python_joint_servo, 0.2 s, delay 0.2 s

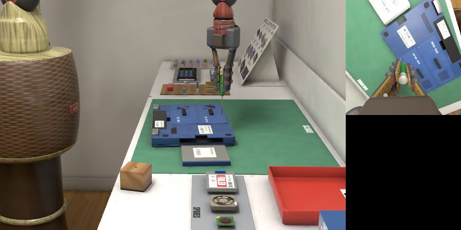R joints -1 33 28 72 0 47 106, 704 13 154, 0 0 -100, -97 26 0, 13. Torso joints 299. Base. Camera 939 -1521 511, -24 93 -28, 97 25 -1
arm.servo_j([-0.017, 0.581, 0.480, 1.262, 0.001, 0.817, 1.848])
arm.gripper.move(0.013)
torso.move(0.299)
base.move(0.000, 0.000, 0.000)

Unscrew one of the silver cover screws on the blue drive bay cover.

arm.servo_j([-0.023, 0.604, 0.473, 1.238, -0.007, 0.821, 2.479])
arm.gripper.move(0.000)
